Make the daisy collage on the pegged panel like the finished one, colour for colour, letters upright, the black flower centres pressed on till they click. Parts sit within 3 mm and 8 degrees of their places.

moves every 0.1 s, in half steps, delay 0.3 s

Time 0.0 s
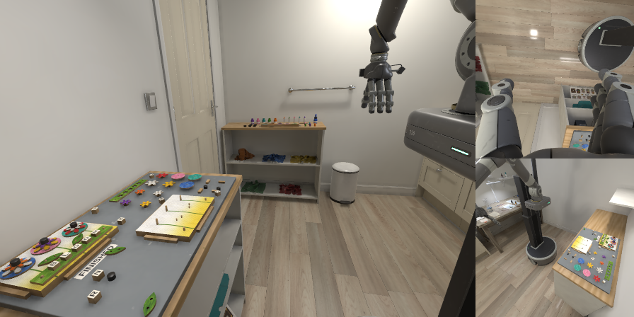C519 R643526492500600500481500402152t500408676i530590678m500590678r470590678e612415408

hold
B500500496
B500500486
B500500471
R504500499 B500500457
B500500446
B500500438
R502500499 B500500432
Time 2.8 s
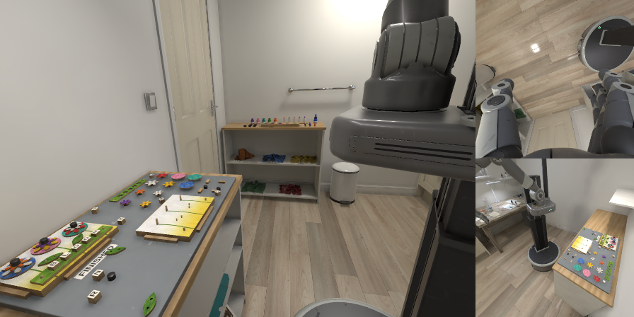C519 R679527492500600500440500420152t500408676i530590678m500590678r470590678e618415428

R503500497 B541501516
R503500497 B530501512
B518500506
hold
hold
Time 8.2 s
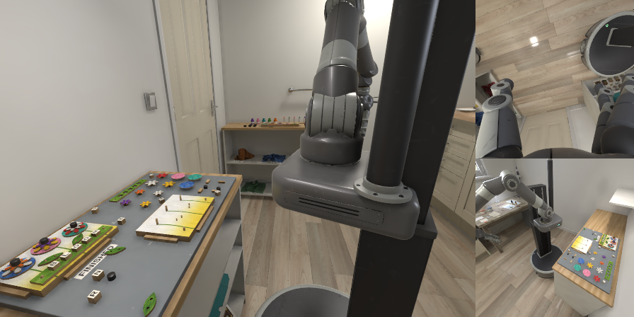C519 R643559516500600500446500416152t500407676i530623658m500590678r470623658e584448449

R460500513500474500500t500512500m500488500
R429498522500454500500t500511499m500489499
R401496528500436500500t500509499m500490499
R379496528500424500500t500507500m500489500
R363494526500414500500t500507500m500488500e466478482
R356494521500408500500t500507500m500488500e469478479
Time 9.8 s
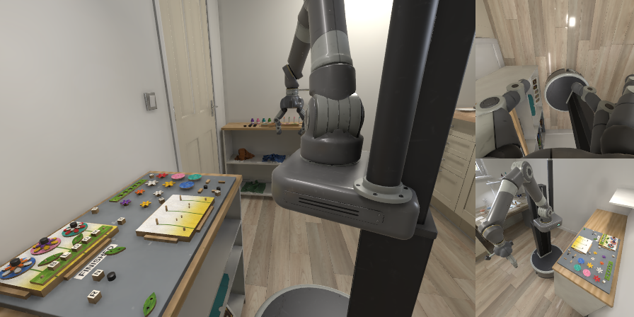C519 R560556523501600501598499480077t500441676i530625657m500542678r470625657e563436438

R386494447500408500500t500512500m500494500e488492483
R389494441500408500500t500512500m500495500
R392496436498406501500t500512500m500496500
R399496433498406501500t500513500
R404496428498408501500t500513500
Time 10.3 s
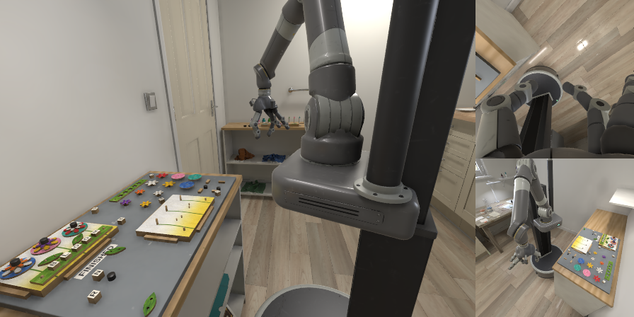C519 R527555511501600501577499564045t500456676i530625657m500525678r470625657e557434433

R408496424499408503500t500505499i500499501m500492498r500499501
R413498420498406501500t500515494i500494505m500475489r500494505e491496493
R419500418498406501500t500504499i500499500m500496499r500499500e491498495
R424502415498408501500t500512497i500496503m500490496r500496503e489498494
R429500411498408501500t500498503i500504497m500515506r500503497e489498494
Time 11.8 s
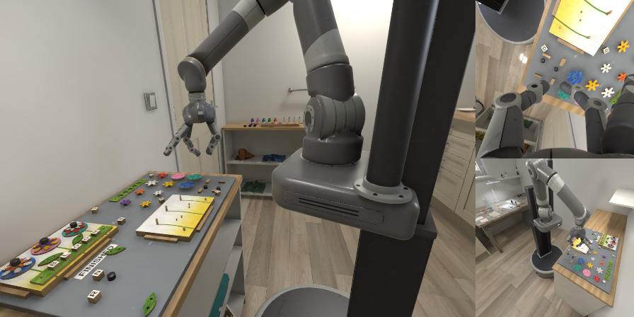C519 R463554442501600501403501474019t500478676i530624657m500520678r470625657e545432427

R482500397500408500500e475514522
R489500400498408501500
R494500405497412499500
R495500413499420498500
R496500425498432501500
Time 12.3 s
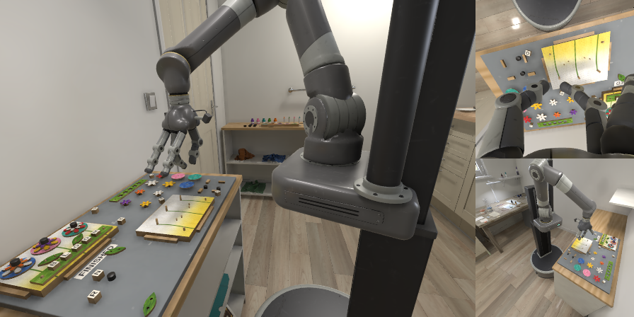C519 R455554414500600501461501408019t500478676i530624657m500520678r470625657e539434430

R500500445498450501500
R502498460498464501500
R500500476500478500500
R500500489500490500500
hold
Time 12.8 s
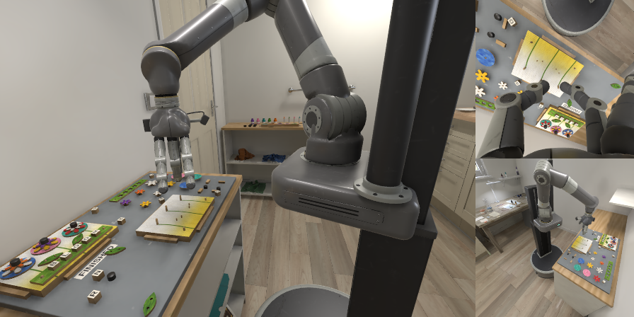C519 R454554392500600500529500404019t500478676i530624657m500520678r470625657e531438433

hold
hold
R497500499m500499500
R483500490500494500500t500504500m500495500
R466500476500484500500
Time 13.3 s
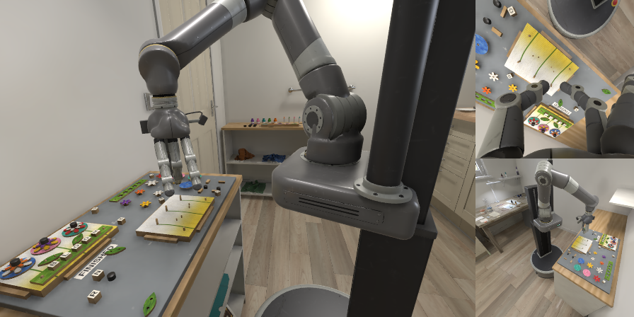C519 R454554389500600500539500408019t500478676i530624657m500520678r470625657e529438433

R446504460500472500500t500504500m500495500
R430506450500458500500t500504500m500495500
R415512441500444500500t500504500m500495500
R407522436498434501500t500504500m500495500e393564485
R409540435498432501500t500504500m500495500e393574479
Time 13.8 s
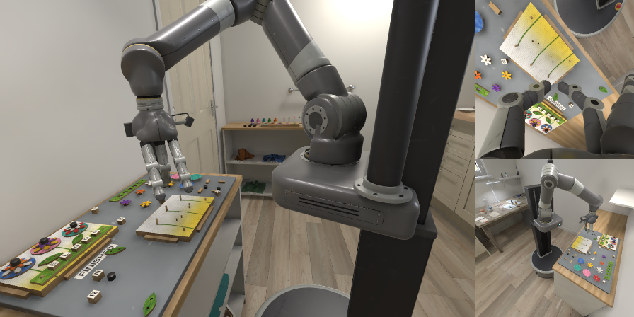C519 R445554382500600500554500416010t500481676i530624657m500515678r470625657e521442433

R417556440501440502500t500504501m500495500e402574470
R436572453501460502500t500504501m500497500
R458580468499480503500t500505500
R477574486t500510496i500498502m500485493r500498502
R492562497t500513493i500493506m500479489r500493506
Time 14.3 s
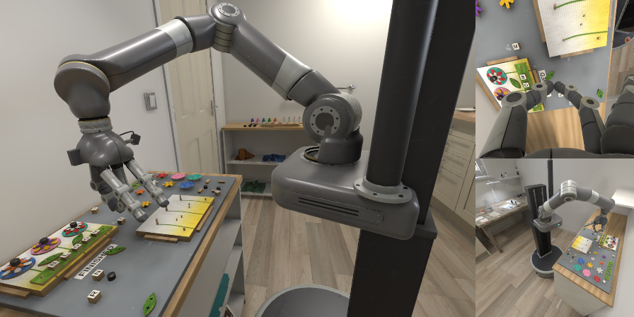C519 R421565366501600500591499459000t500487676i530624657m500508679r470625657e492460428

R498546501t500507497i500493506m500488495r500493506
R500532500t500501499i500492506m500495498r500492506
R501516502i500492506m500496498r500492506
Ri500493505r500493505
Ri500495503m500496498r500495504
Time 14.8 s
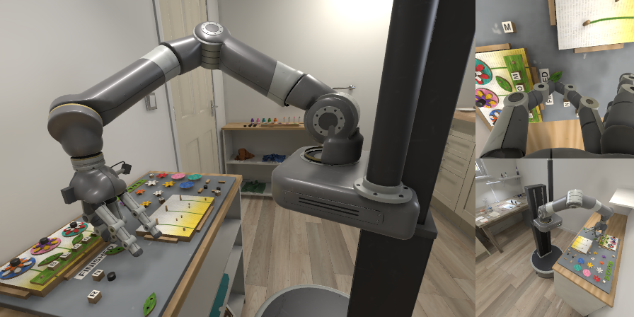C519 R416582363501600500593499463000t500489676i530618663m500507678r470618662e482471425

Ri500498501r500498501
Ri500499501m500496498r500500499
Rt500502498r500502499
Ri500499500r500500499
Ri500501499r500499501
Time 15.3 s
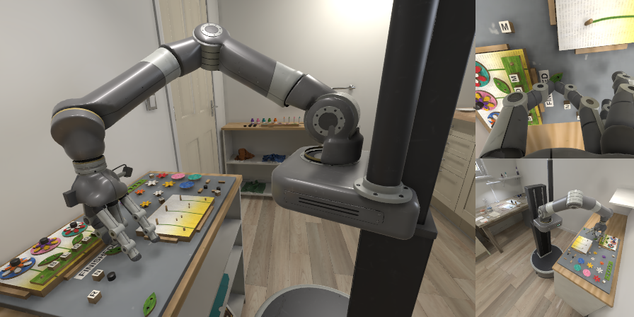C519 R417583363500600500593500463000t500488676i530610668m500508678r470610668e481472425

Rt500502499i500501499r500500499
Rr500500499
Rt500502499r500499500
R502508499500498500500
R502518499m500497498
R502520499t500502499
R501516502m500497499
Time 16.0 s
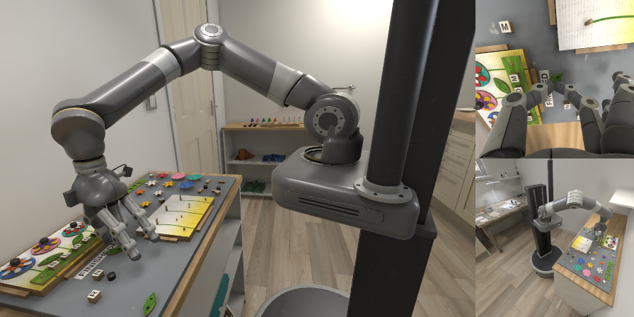C519 R417583363500600500593500463000t500488675i530610668m500507678r470610667e481472425

R501512502
R500510500
R502506499
R508504499t500505499i500501499m500492497r500502500
R514504498t500512495i500499500m500482491r500500501
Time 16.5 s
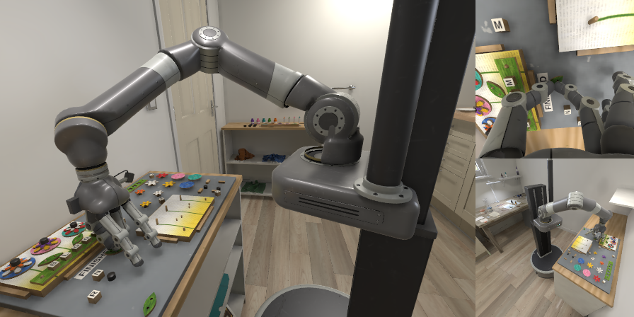C519 R417588363500600500593500464000t500488675i530610668m500508678r470610668e480474425

R520504496502500499500t500518491i500495503m500473484r500494504e502500506
R524504496t500518492i500492505r500496502
R528504494t500516493i500492505m500473486r500495503
R530504494t500512495i500493504m500478490r500495503
R530504494t500509497i500497501m500483493r500496502
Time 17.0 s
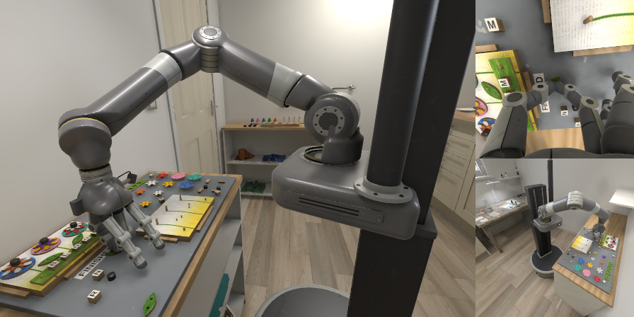C519 R419588362500600500593500464000t500489674i530609668m500506677r470609669e480473425

R526504495t500506499i500503498m500489496r500499500
R523504497t500505499i500508495m500491497r500505497
R516504497i500510494r500509495
R512506497i500509495r500509495
Ri500507496r500506496
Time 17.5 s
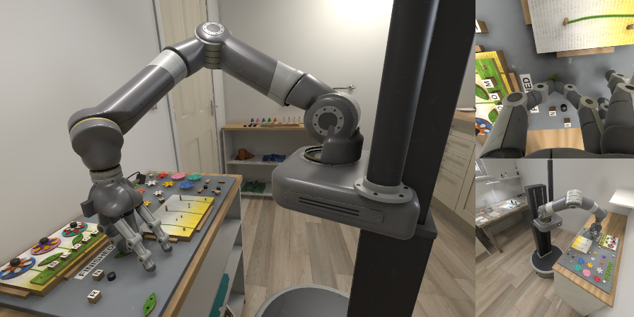C519 R426588361500600500593501464000t500489675i530601673m500506678r470603672e483471426

R503504501r500504497
R501500502i500502499r500504497
R501494502r500502498
R501476502t500503499i500499501m500495497r500500499
R502460499t500503499m500496498r500498501
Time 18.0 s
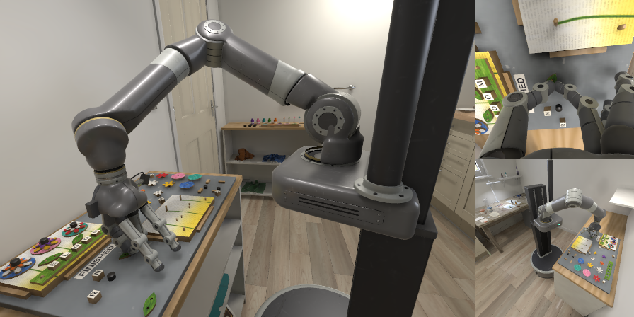C519 R429588360500600500593500464000t500489676i530613666m500507679r470614666e483470426

R502470499r500496502
R500490500t500502499r500496503
hold
Rm500496498
hold
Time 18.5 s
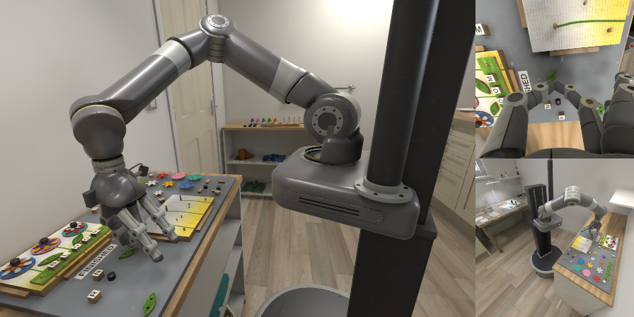C519 R429582360500600500593500464000t500488676i530614666m500508679r470613665e486466426

hold
R500486500
R502472499
R507470491
R514476481m500496498
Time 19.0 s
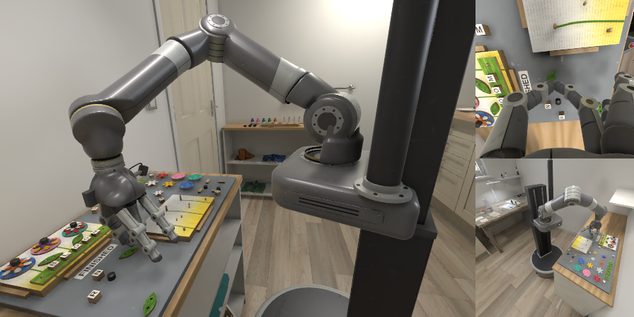C519 R429582360500600500593500464000t500488676i530613666m500508678r470611668e486466426

R519484474t500502499e504494494
R520490472
R514496481
Rt500501499
hold
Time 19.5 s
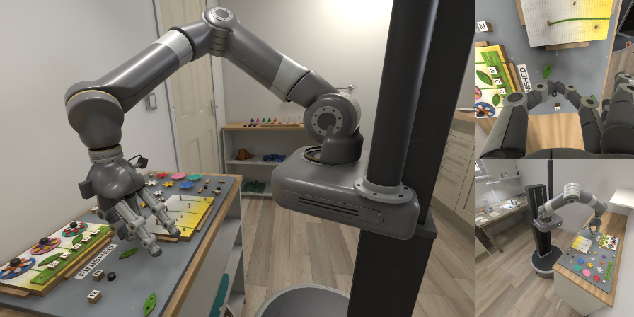C519 R431575356500600500593500464000t500488676i530613666m500508678r470611668e488463425

Rm500497498
Rt500501499
Rt500493502i500501499m500509503r500502499
Rt500469509i500505496m500530508r500507495
Rt500440508i500509493m500555507r500511492
Rt500434500i500510492m500572497r500511491
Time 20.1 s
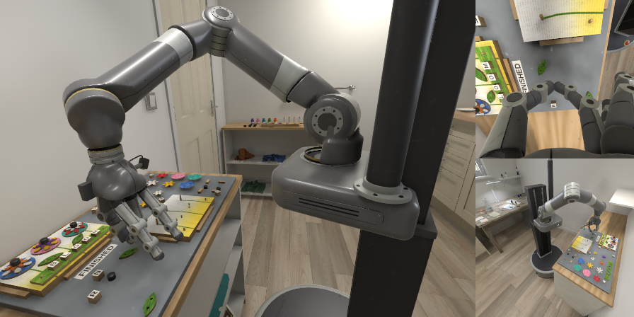C519 R433575354500600500593500464000t500488675i530613666m500508678r470611668e488463424

Rt500451494
Rt500471492m500530492
Rt500483493r500505496
Rr500505496
R502500499t500500497m500497499
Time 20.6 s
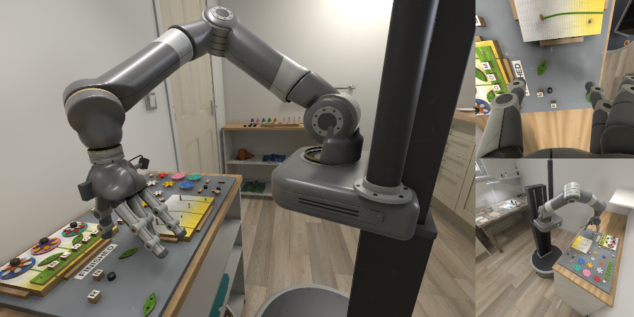C519 R433575354500600500593500464136t500422682i530624658m500581682r470621660e488463424

R512498486500496500500t500511499m500488499
R523498468500492500500
R536498452500482500500t500511499m500489499r500501499
R544500440498474501500t500508500m500488500
R553500427498466501500t500507500m500487500
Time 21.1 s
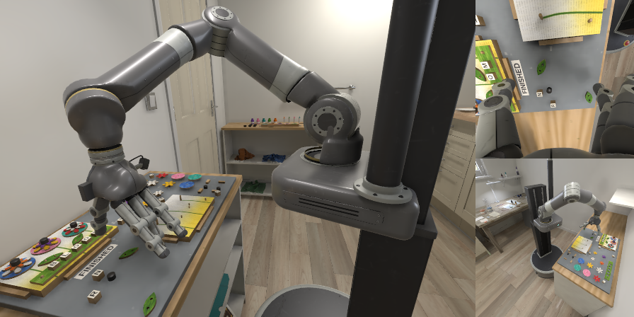C519 R434575353500600500594500465149t500413676i530624657m500585679r470624658e488463423

R559506420500460500500t500506500m500487500e481506460
R553518427500466500500t500506500m500488500e474514461
R544532442500474500500t500507499m500487500e475518463
R526542465498486501500t500508499m500487500
R513546484t500509500m500488498
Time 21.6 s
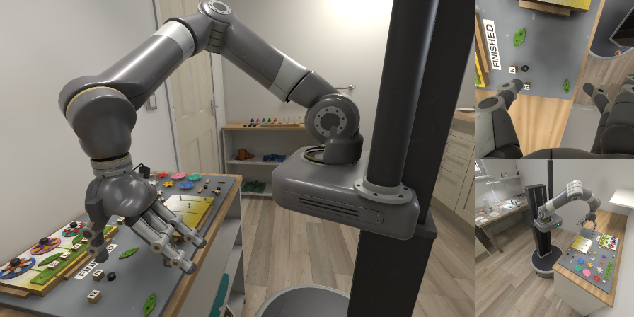C519 R446575335500600500600500491116t500426676i530624657m500565678r470623659e485462415

R504540498t500509500m500488492
R501528502t500510500m500487486
R498514501500500500500t500510500m500488485
R500504500t500510500m500489490
Rt500510498m500490496
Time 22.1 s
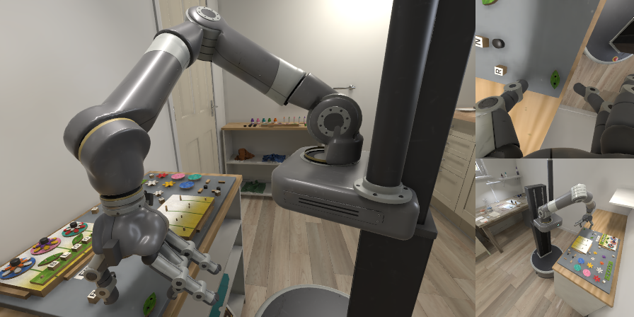C519 R453586326500600500600500503084t500437676i530624657m500545675r470623659e479467408

Rt500512491m500494499
Rt500512487m500495500
Rt500512485m500498500
Rt500511489
Rt500508494
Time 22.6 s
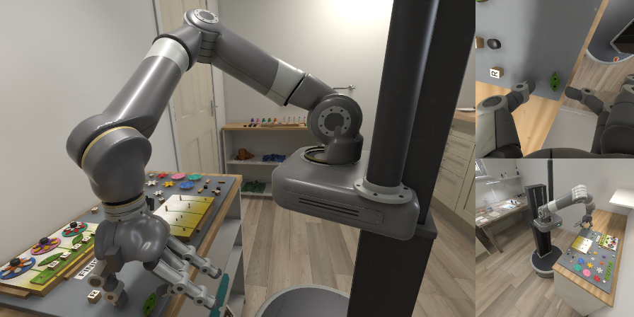C519 R453588326500600500600500503048t500456671i530624657m500527660r470623659e478468408

Rt500506499
Rt500502502
Rt500501500i500499501m500494498r500501499
R500502500t500503500i500500499m500499500r500502498
R501510502
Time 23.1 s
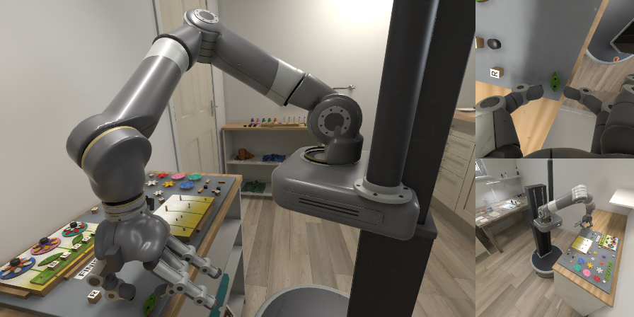C519 R453588326500600500600500503033t500469657i530624657m500525660r470623659e478468408

R502518504i500502498m500503501r500503497
R502522504i500505496
R500522500m500501500
R500518500i500502498
R498512501
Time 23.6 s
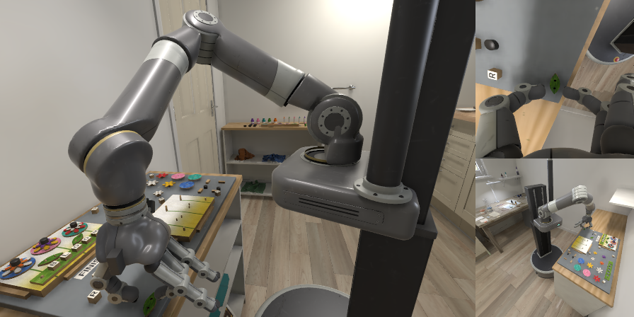C519 R453590327500600500600500503029t500472658i530621660m500524660r470622659e477470407

hold
R500502500
hold
hold
Rt500504500m500496500r500503497
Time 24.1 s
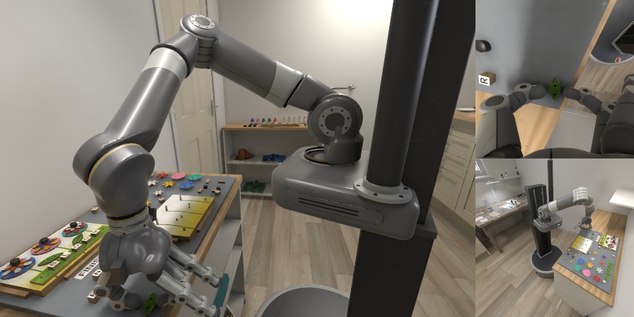C519 R453594327500600500600500503029t500473658i530624657m500525660r470622659e476471407

Rt500512500m500488500
Rt500501500m500499500
Rt500502499i500498502m500498499r500502498
Rt500502499i500494505m500497498r500499501
Rt500503499i500493506m500495498r500496503
Rt500503499i500492506m500495499r500495504
Ri500492506m500497500r500495504
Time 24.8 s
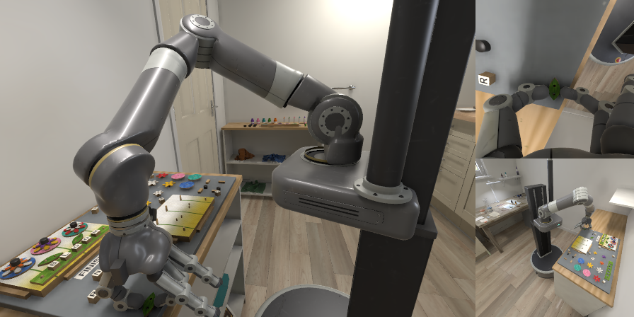C519 R453594327500600500600500503018t500478657i530624658m500519659r470621660e476471407

Ri500493505r500495504
Ri500505496r500502498
Ri500505496r500502498
Rt500502499i500505496r500502498
Ri500505496r500505496
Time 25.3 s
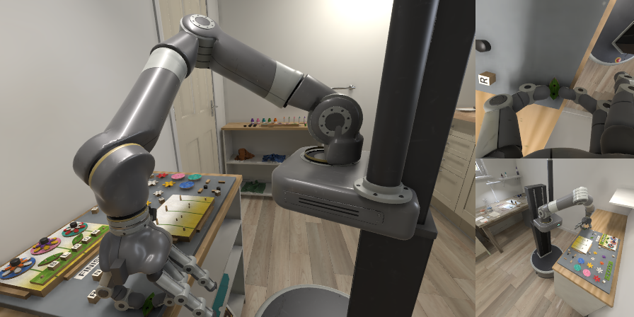C519 R453594327500600500600500503014t500480657i530612667m500517659r470614666e476471407

Ri500505496m500497499r500505496
Ri500505496r500505496
Ri500505496r500504496
hold
hold
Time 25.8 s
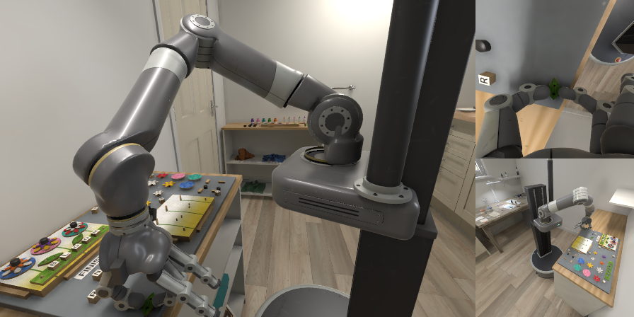C519 R453594327500600500600500503014t500480657i530622659m500517659r470621660e476471407

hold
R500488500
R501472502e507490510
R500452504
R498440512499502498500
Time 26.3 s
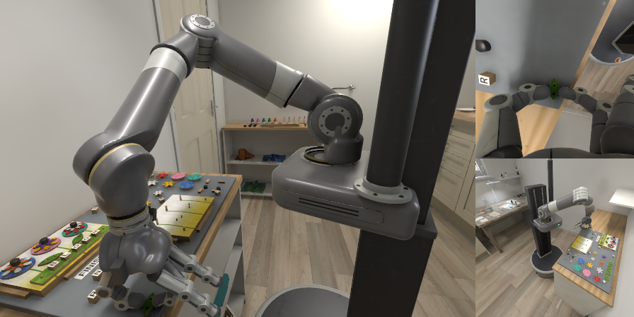C519 R453594327500600500600500503014t500480657i530626656m500517659r470623658e476471407

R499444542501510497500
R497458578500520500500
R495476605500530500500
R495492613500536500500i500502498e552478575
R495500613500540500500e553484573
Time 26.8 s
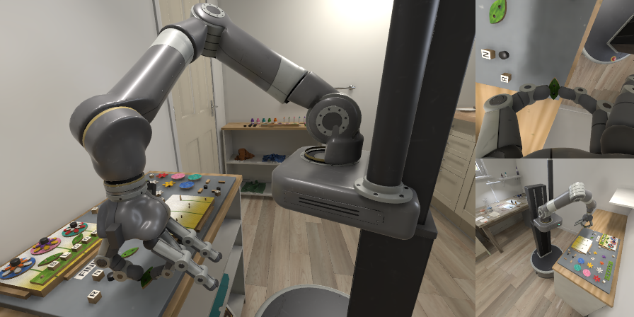C519 R453580333500600500600500498014t500480657i530626656m500516659r470623658e482464412

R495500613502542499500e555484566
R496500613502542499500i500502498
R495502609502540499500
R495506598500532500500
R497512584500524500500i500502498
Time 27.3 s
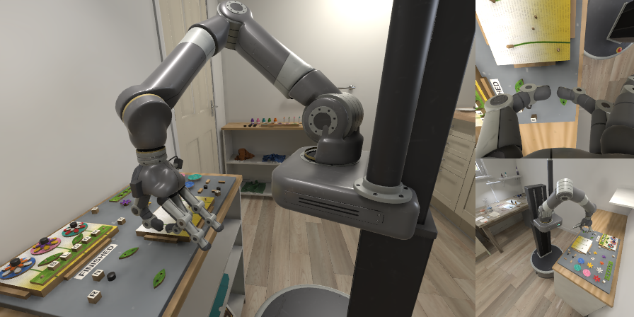C519 R452578364500600500593500462010t500481656i530626655m500514658r470623658e497457432

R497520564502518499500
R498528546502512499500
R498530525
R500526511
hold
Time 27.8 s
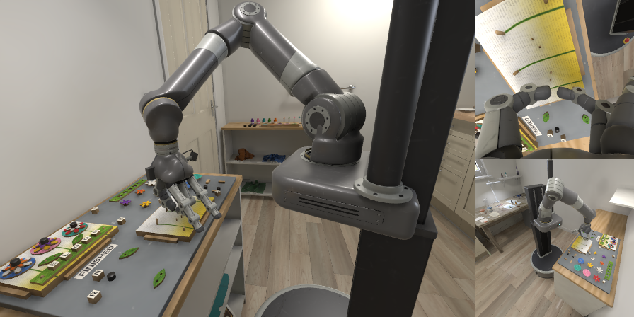C519 R451582387500600500580500440009t500482656i530628653m500514658r470623658e509455443

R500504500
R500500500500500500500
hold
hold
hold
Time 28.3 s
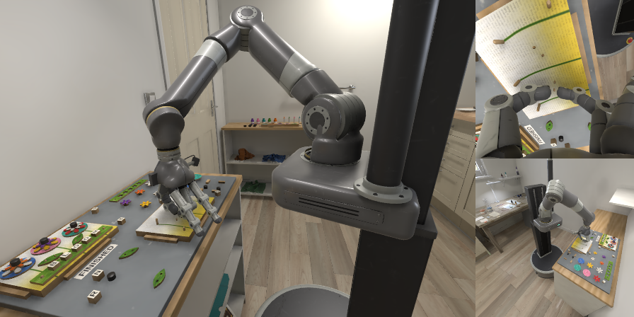C519 R451586390500600500579500439009t500482656i530629653m500514658r470623658e508458445

hold
R499482492t500491502i500496504m500511502r500501499
R500466480500498500500e508488494
R503464457500492500500e498490486
R504474433500484500500e482494473
R504486409500476500500e460500458
R504494394500470500500e448508451
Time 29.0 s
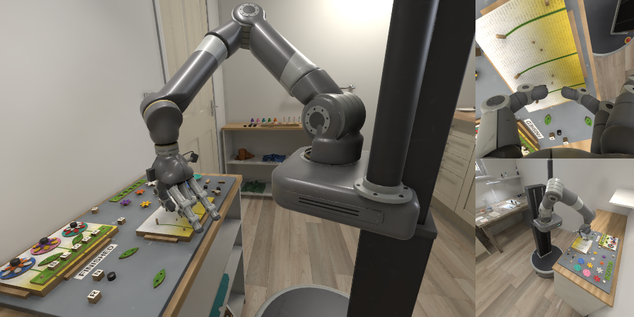C519 R451581385500600500581500441026t500474658i530625657m500524660r470624657e508456443

R506498388500468500500e443514444
R507502390500468500500e444518441
R505506400500472500500e447520442
R505512415500478500500
R503524437498484501500
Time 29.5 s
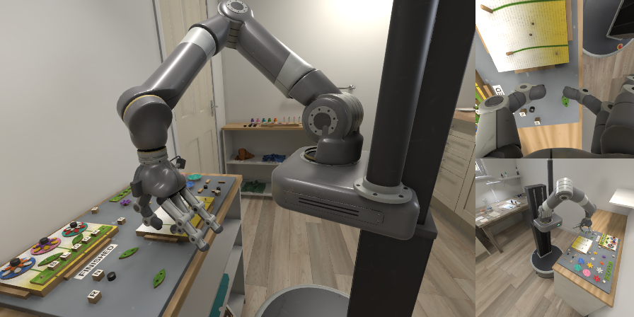C519 R452579360500600500593500463029t500473658i530625657m500525660r470624657e498457432

R503532457498490501500
R501532478
R500526491
R500514500
hold
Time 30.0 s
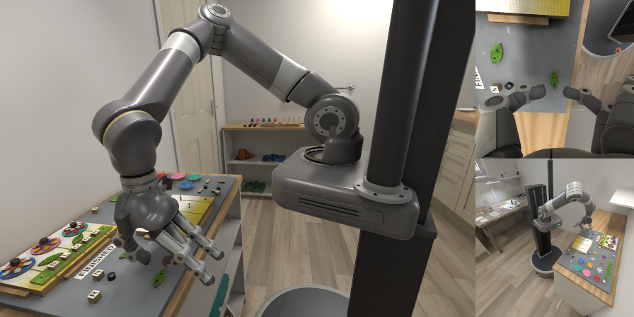C519 R453585341500600500598500478029t500473658i530625657m500525660r470624657e485463419

hold
hold
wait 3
R501510502500490500500
R500520504500480500500
R499524503500484500500
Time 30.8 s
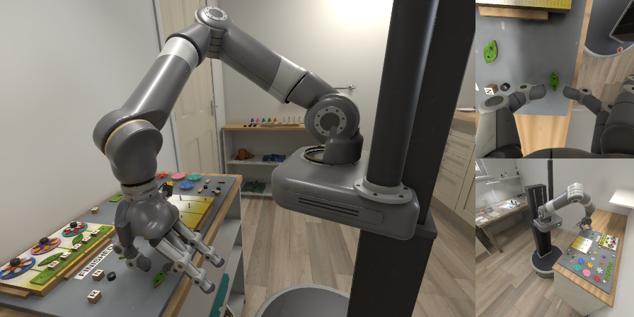C519 R453587341500600500598500478029t500473658i530625657m500525660r470624657e484464418

R501524502
R501520502
R500512500
R500506500
hold
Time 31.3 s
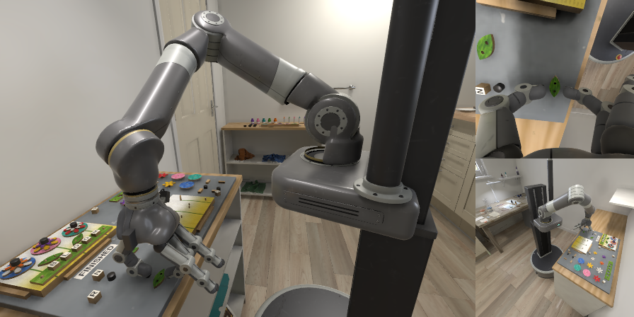C519 R453593341500600500599500488029t500473658i530625657m500525660r470624657e481468417

hold
Rt500510500m500492500
Rt500503500m500499500
Rt500504499i500498502m500496499r500499502
Rt500504498i500494505m500494497r500496504
Rt500505498i500490508m500493497r500493506
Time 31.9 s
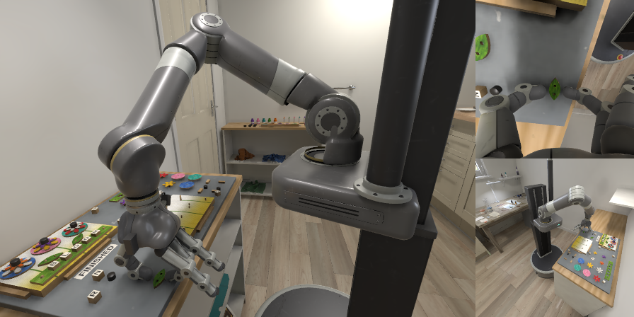C519 R452594341500600500599500488026t500474658i530625657m500523660r470624657e481468417

Rr500493506
Rt500502500i500492506m500498500r500492506
Rt500503499i500492505m500497499r500492506
Ri500492505m500496499r500492506
Rt500503499i500505496r500505496
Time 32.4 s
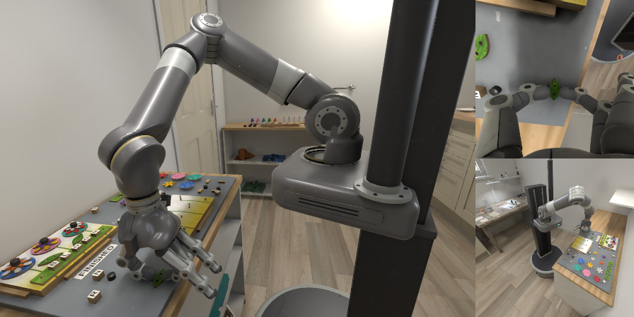C519 R453594341500600500599500488014t500480657i530616664m500517658r470619662e481468417

Ri500505496r500505496
Ri500505496r500505496
Ri500505496r500505496
Ri500505496r500505496
Ri500505496r500505496
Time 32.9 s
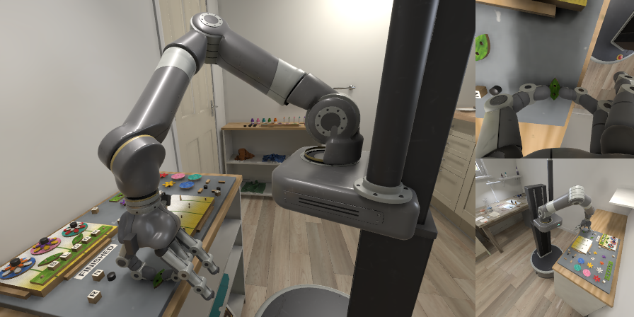C519 R453594341500600500599500488014t500480657i530613666m500517658r470616664e481468417

Ri500504497r500505496
hold
hold
hold
R500488500
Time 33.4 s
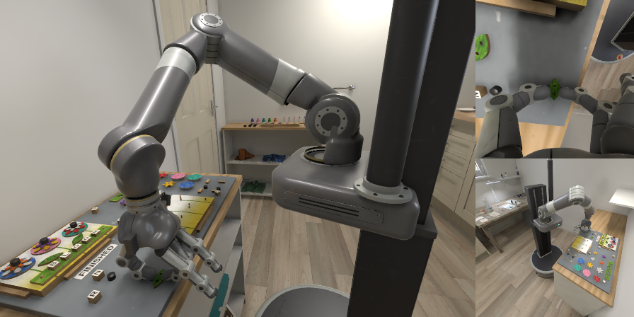C519 R453594341500600500599500488014t500480657i530620660m500517658r470623658e481468417

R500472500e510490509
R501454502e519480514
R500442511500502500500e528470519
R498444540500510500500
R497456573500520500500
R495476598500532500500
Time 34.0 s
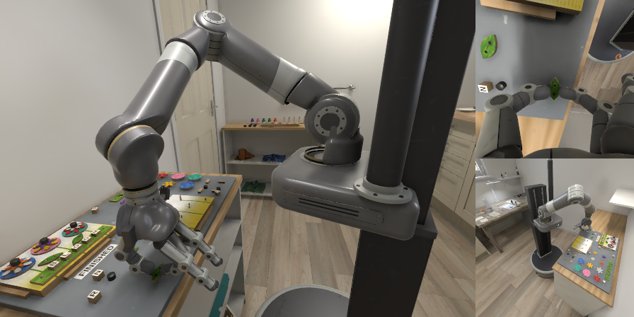C519 R453588342500600500599500488014t500480657i530621660m500517659r470624657e483465419

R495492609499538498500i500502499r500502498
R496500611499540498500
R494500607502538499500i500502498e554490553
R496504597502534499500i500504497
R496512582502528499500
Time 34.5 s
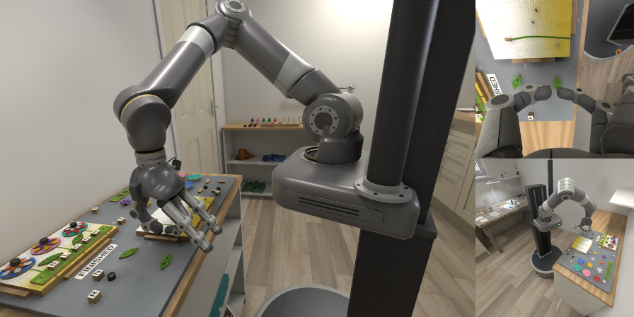C519 R452579365500600499593500463008t500483656i530622659m500514657r470625656e501455435

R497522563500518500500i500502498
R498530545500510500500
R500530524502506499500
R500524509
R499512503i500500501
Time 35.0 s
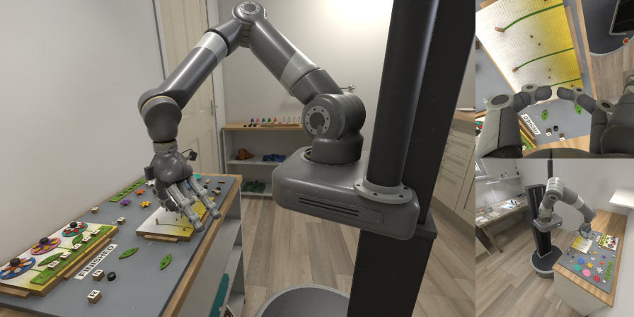C519 R451581386500600499581500441007t500483656i530626656m500514657r470626655e509455443

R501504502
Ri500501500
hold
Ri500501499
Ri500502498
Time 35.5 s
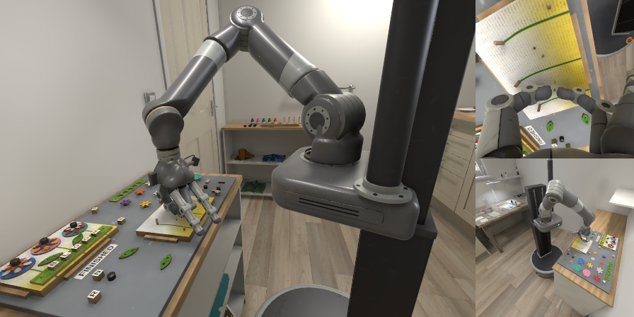C519 R451586390501600500579500439007t500483656i530626656m500514657r470626655e508458444

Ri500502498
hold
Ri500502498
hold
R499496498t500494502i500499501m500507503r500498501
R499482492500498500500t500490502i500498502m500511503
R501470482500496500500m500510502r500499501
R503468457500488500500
